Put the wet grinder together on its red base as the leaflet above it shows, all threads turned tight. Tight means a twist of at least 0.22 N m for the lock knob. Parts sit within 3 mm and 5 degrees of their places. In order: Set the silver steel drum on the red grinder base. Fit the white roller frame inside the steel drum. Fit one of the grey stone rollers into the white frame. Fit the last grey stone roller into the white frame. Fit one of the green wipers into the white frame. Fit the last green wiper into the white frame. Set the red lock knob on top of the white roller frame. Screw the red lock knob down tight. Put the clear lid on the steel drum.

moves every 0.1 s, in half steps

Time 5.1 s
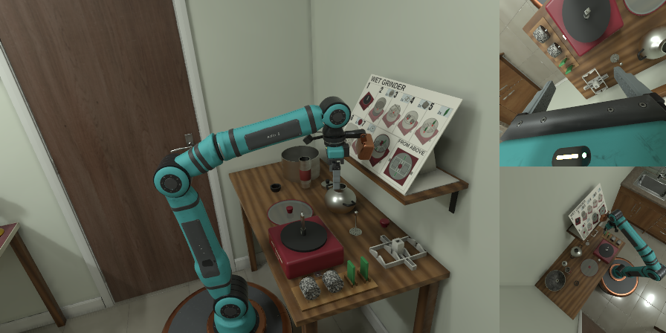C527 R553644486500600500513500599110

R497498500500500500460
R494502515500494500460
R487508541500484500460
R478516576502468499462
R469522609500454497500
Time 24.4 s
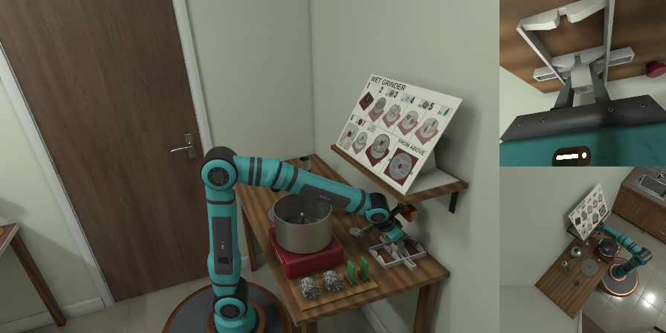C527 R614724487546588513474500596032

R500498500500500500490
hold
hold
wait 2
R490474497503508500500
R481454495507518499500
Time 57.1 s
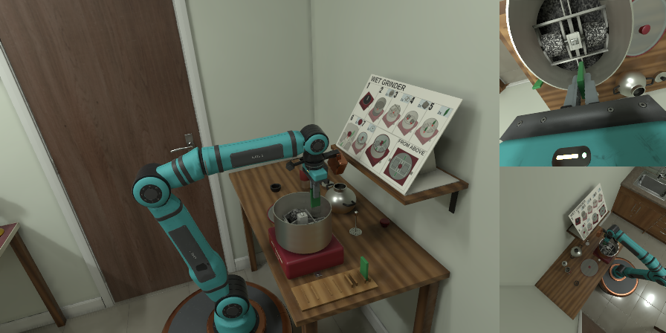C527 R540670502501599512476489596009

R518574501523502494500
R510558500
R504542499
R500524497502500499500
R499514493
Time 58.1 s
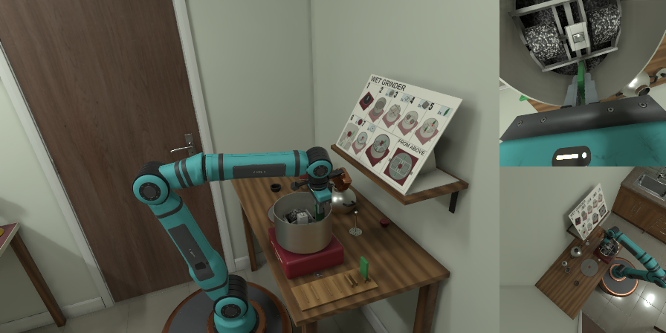C527 R543684501504598520476482595009

R497510515470498504500
R502514516469498509500
R504516515473498511500
hold
R501506504
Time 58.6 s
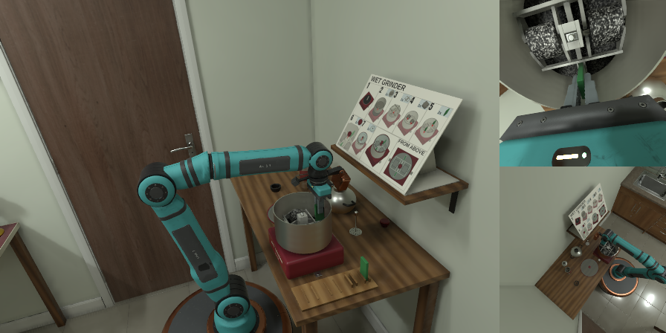C527 R543687503499600501476499597009

hold
hold
hold
R498512501
R498528501
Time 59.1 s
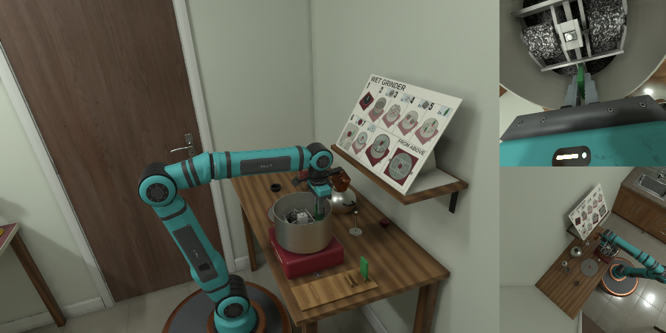C527 R543689504499600500475500597009

R498534501
R498530501
hold
R498506501500500500500
hold
hold
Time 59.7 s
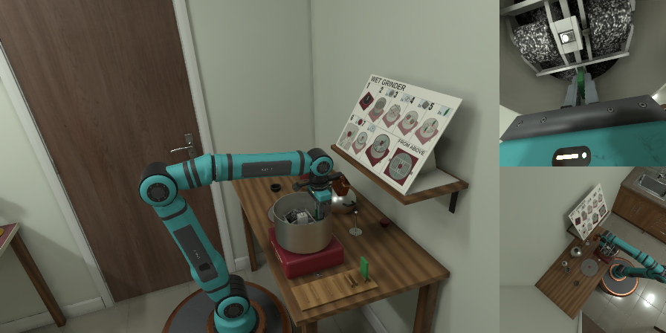C527 R543694504499600500475500597009

hold
R498500501500500500515
hold
hold
R497498500
R493484498
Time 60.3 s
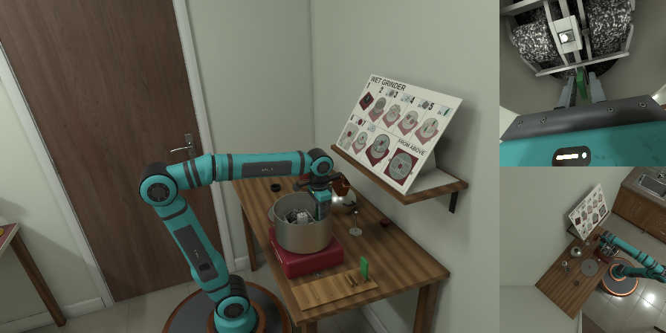C527 R543694504499600500475500597024

R488462497
R478428495
R468396492
R472384481500510500500
R489394463500528500500
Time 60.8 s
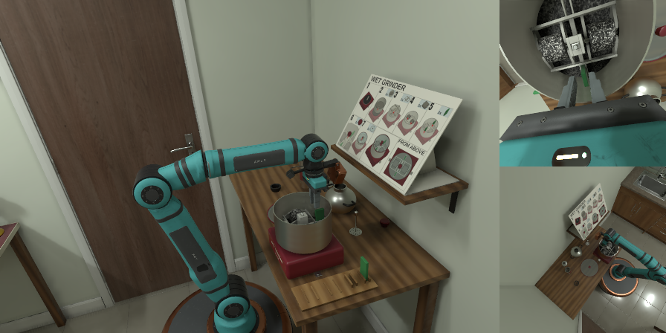C527 R539676502499600500478500598024

R514426443502550499500
R532460427500568497500
R543490418500578497504
R549510413500582497500
R553524412500584497500
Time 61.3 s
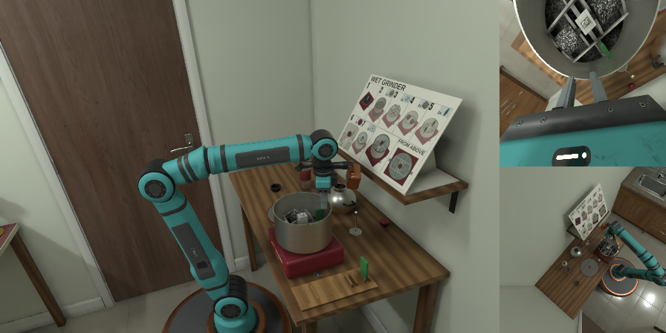C527 R546670486501600502529498596028

R556536415500584497500
R560552417500584500500
R567572420498584501500
R573588422500582503500
R576602428500578503500
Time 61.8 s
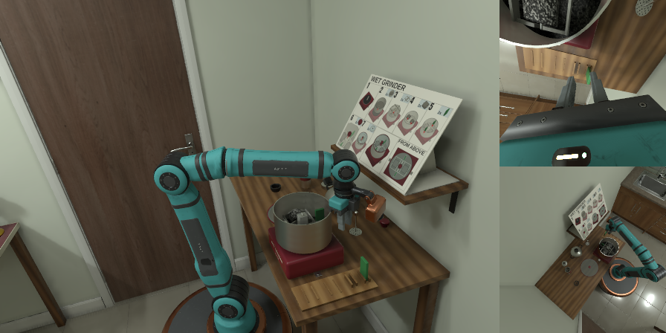C527 R560684469501600501579498561028

R571606434500570503500
R562606443497560502500
R548592457497546502500
R532570472498530501500
R516544488498516501500
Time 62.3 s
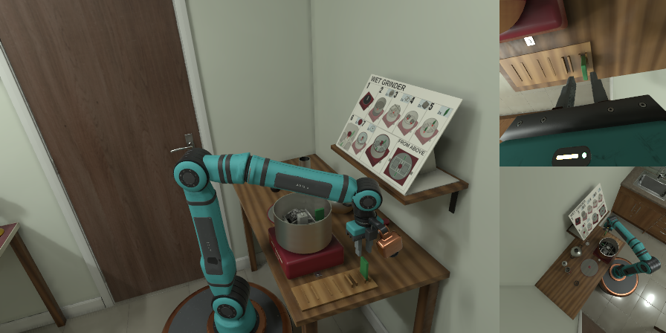C527 R572703459500600501596500528028

R506520495499508498500
hold
hold
hold
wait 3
R498518501
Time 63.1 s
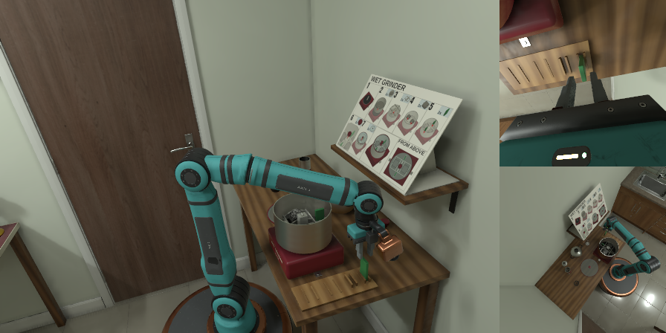C527 R572705458500600500596500526028

R498538501500502500500
R498556501
R498558501
R498550501
R498538501
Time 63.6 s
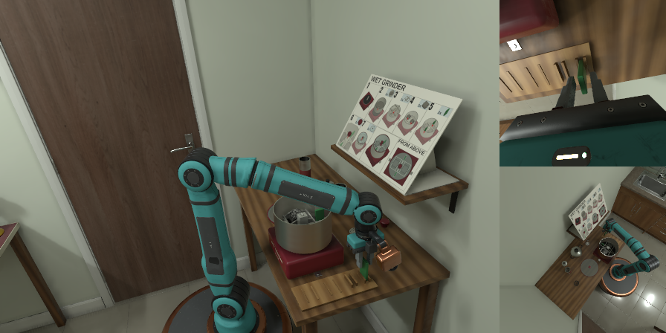C527 R572716458500600500597500525028

R497520500
R497508500
hold
hold
R500498500500500500472
hold
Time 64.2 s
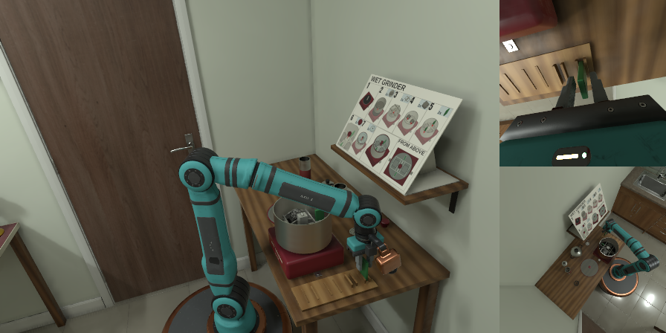C527 R572718458500600500597500525024

hold
hold
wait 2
R498474501
R496446501500498500500
R485410504500488500500
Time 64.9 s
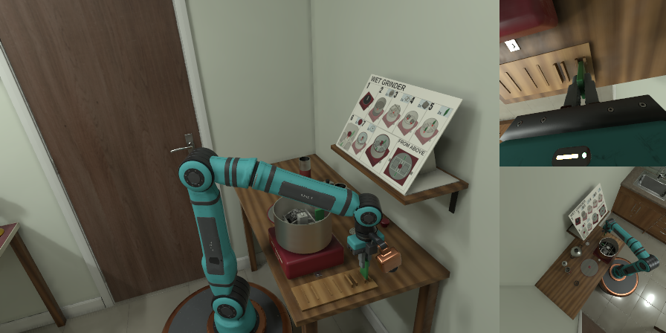C527 R572715458500600500597500526009

R473388508497474500500
R458374515497458500500
R446368519497444500500
R436370522498434501500
R430372524498428501500
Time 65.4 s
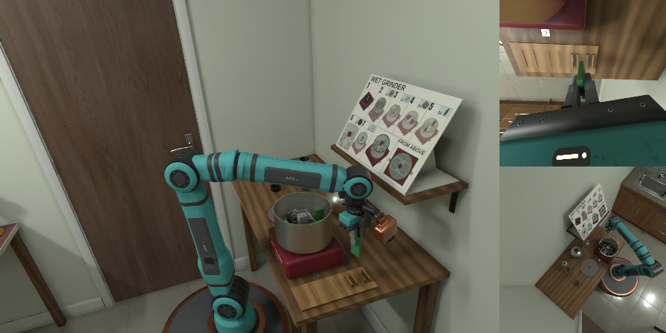C527 R564690461500600498584500554009

R427374527497426500500
R424378532497426502500
R417386540497424502500
R413400551500424503500
R402426567501426502500
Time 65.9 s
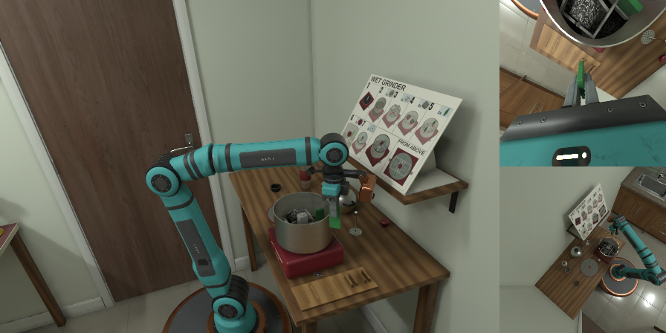C527 R548665469501600496542503591009

R396450582502428503500
R391478594502432503500
R391494598505436503500
R399506592505444503500
R410510583505450503500
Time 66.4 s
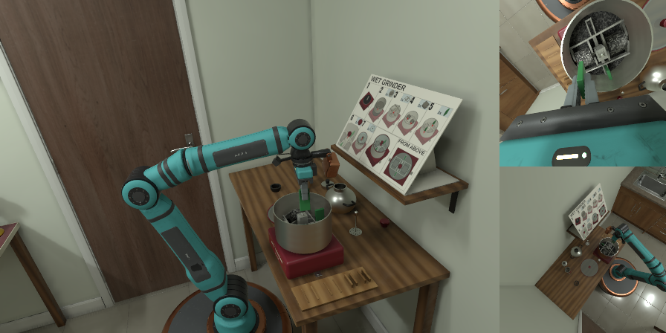C527 R525659488501600498494502600009

R433510563504464502500
R453508544503474500500
R476506524
R489502511
hold
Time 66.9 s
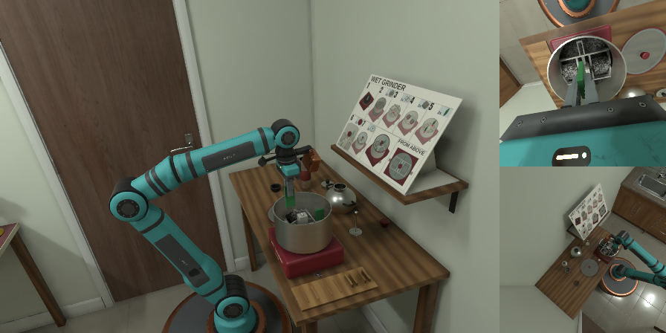C527 R516661497500600500475501597009

hold
hold
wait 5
R493520498507500505500
R488542494513498510500
R479568489520498515500
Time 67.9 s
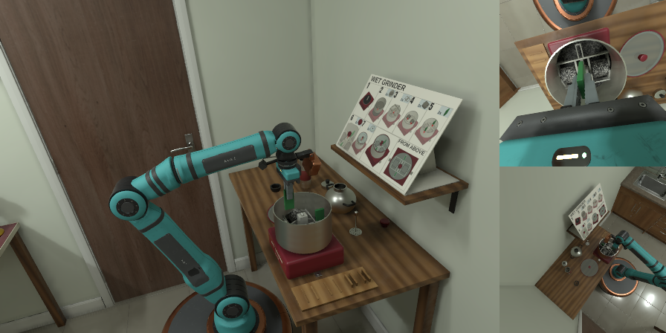C527 R515665496497600504475495597009

R474582487522498518500
R474584487522500518500
R480576490520500515500
R486558496
R493542498
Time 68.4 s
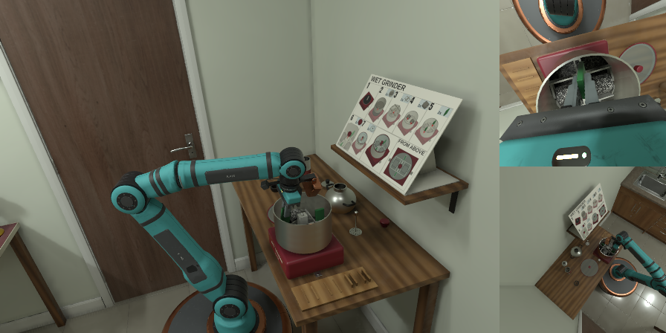C527 R510681494486597518476479595009

R496526495
R501514492500500500500
R504506489
R507504489
R506504495494500499500
